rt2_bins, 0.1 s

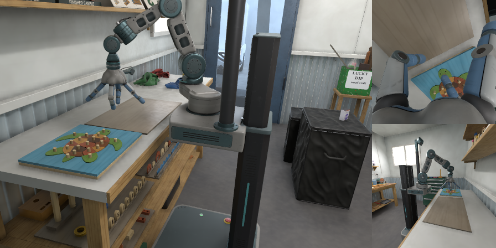R 466 34 928, 0 1 -100, -28 96 1, 60, tips 0 -40 157, 124 0 138, 0 40 157, -124 0 138. Base. Camera -183 1101 1309, 26 -89 -36, -96 -29 3

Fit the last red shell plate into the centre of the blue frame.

0 128 116 128 128 128 128 159 128 128 128 128 128 128 128 128 128 128 128 128 128 128 128
